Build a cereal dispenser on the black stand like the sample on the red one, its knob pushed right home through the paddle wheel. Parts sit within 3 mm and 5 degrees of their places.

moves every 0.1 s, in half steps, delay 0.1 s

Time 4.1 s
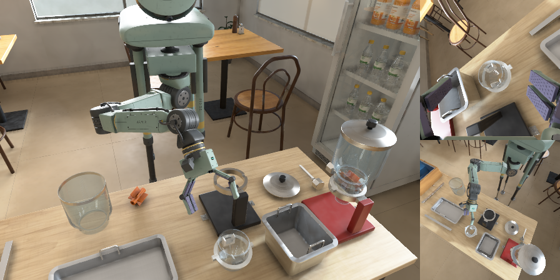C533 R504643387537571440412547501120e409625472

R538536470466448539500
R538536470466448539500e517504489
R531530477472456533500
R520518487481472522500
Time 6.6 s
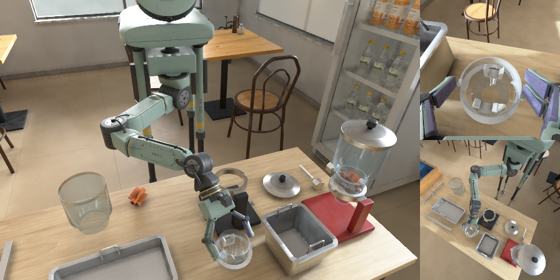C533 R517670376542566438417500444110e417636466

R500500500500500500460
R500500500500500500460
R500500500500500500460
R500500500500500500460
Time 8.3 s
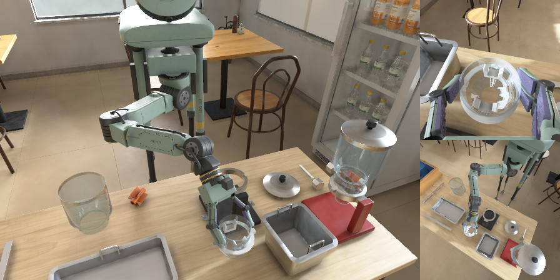C533 R517653378542566438417500445089e417629466

R501408538
R502406544
R501416552
R501428564e485456522
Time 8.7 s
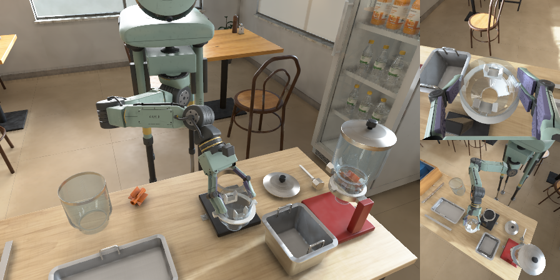C533 R517633387542566438417500445089e416618469

R501440578e479460526
R502458590e475466528
R501480595e474474529
R503494599e471482529
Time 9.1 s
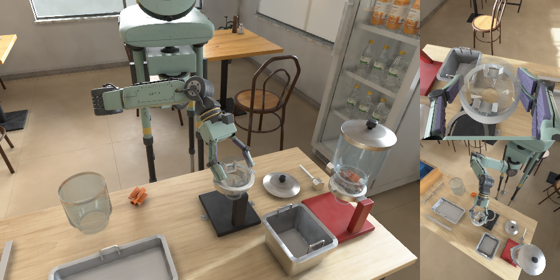C533 R517622405541566437417500445089e412609474

R503512592e472494523
R503526584e479498519
R502528561e480504513
R500522540e488504508
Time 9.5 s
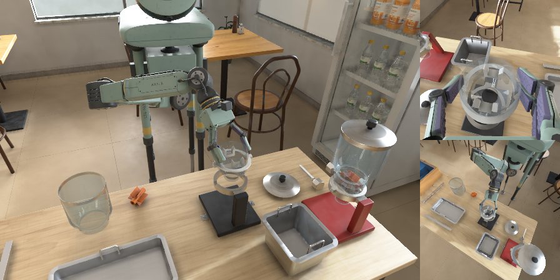C533 R517625424541566437417500445089e406607480

R500514522e493502504
hold
hold
hold
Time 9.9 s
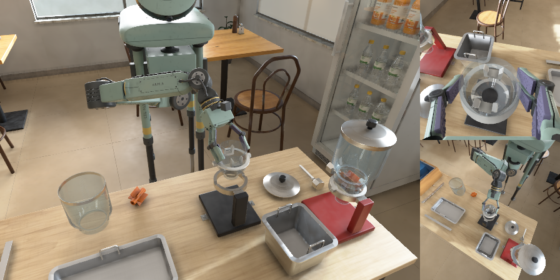C533 R517627428542566438417500444089e405607481

R500522500
R500546500
R500552500
R500548500
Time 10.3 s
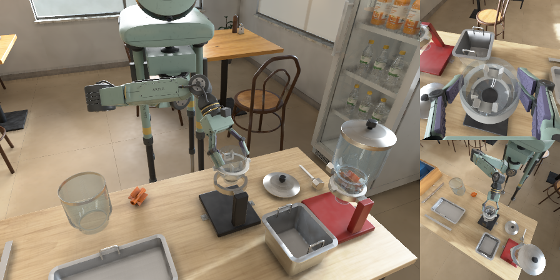C533 R517634428542566438417500444089e404609480

R500546500e496516498
R500544500
R498534501
R501530497
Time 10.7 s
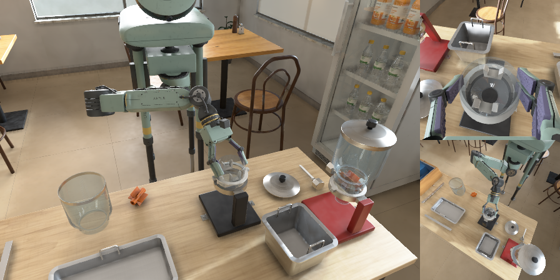C533 R517643428542566438417500445089e403614480

R500520500
R498516501
R500514500
R500514500
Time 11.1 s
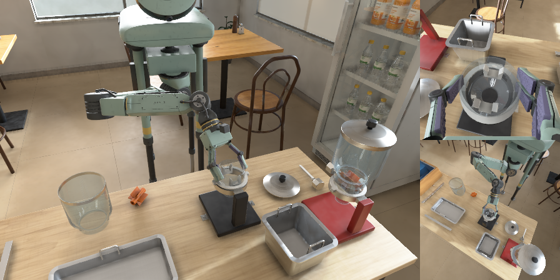C533 R517646428542565437417499444089e402616479

R500514500506500501500
hold
hold
R500504500
R502498499
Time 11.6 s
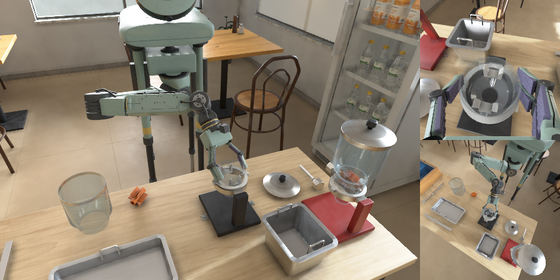C533 R517646428542565437417500444089e402616479

hold
R499502498
R499506498
R500508500
